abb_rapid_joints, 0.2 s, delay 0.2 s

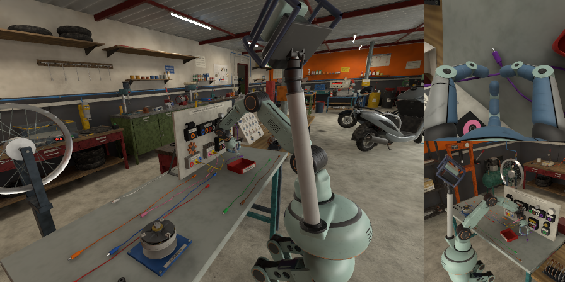R joints 11 31 86 -42 59 -64, 503 -252 849, -10 -60 -80, 16 78 -61, 22, tips 0 -19 133, 17 9 133, -17 10 133. Torso joints 142. Base. Camera -240 876 1333, 63 -72 -28, -76 -65 -5
MoveAbsJ [10.7,31.4,86.1,-42.4,58.7,-64.0], vmax, fine, tool0;
g_MoveTo 21.9;
Set_thumb [0.0,-18.7,132.7];
Set_index [16.5,9.3,132.8];
Set_middle [-16.6,9.7,133.1];
Set_torso [141.8];
Set_base [0.0,0.0,0.0];

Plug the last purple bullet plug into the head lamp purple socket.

MoveAbsJ [12.0,31.8,87.6,-43.0,55.3,-65.4], vmax, fine, tool0;
g_MoveTo 21.8;
Set_thumb [0.0,-18.6,132.7];
Set_index [17.2,9.6,132.5];
Set_middle [-16.5,9.8,133.1];
